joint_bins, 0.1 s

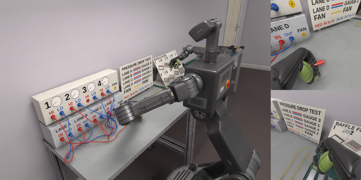R joints 66 81 -63 87 119 -59 -3, 480 -396 203, -9 50 -86, 98 18 0, 4, tips 18 33 106, 18 61 108, 6 43 74, -10 40 66, -22 39 59. L joints 67 61 -104 116 23 -30 95, 431 150 -4, -3 -45 -89, -100 9 -1, 3, tips 18 -34 105, 18 -60 107, 6 -43 74, -10 -40 66, -22 -39 60. Torso joints 426. Base. Camera -333 972 738, 62 -66 -42, -75 -66 -6

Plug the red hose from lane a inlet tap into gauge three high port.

128 128 128 128 128 128 128 11 128 128 128 128 128 128 128 128 128 128 128 128 128 128 128 128 128 128 128 128 128 128 0 128 126 128 128 130 128 128 128 128 128 128 128 128 128 128 128 128 128 128
